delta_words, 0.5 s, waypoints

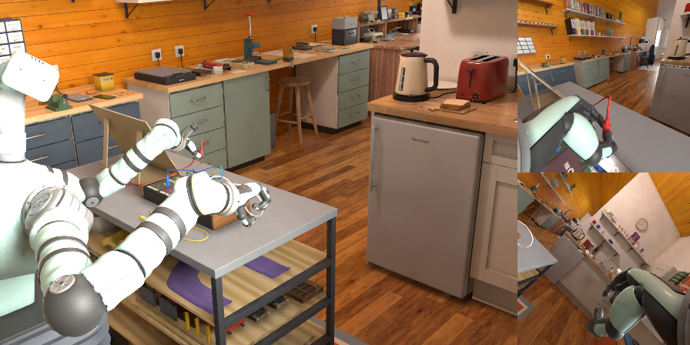R -14 497 1062, 36 87 35, 62 -50 60, 12, tips 14 22 90, 14 56 91, 6 37 62. L -205 586 1711, 63 74 22, 31 1 -95, 2, tips 15 -28 91, 15 -48 91, 5 -38 52. Base. Camera 748, -1 35 94, 100 4 0

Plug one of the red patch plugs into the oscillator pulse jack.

R right 0 tipaway 0 open 1t500500500i500500500m499500499 L right 24 down 79 near 7 tipaway 2 ccw 5 tipright 8 close 2t501486492i503513492m500500500 B500500500
